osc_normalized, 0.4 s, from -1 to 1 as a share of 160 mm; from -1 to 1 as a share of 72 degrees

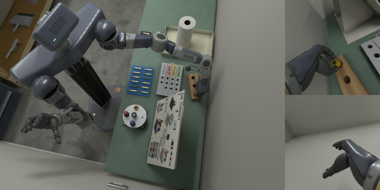R 351 -302 617, 82 -26 50, -52 -1 85, 96, tips 15 -12 123, 21 106 124, 4 106 125, -13 107 122, -28 104 102. L 631 412 71, 0 0 -100, -65 76 0, 28, tips 15 -26 124, 24 -68 125, 6 -70 125, -10 -40 65, -22 -40 58. Base. Camera 700 -117 1271, -26 21 -94, 75 66 -6

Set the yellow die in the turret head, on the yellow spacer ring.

[0.002, 0.000, -0.001, 0.000, 0.000, 0.000, -1.00, 0.000, 0.000, 0.000, 0.000, 0.000, 0.000, 0.000, 0.000, 0.000, 0.000, 0.000, 0.000, 0.000, 0.000, 0.000, 0.000, -0.004, -0.072, -0.001, 0.001, 0.007, 0.57, 0.000, -0.039, -0.008, 0.000, 0.052, -0.002, 0.000, 0.044, -0.002, 0.006, -0.002, 0.004, 0.000, 0.000, 0.000, 0.000, 0.000, 0.000]
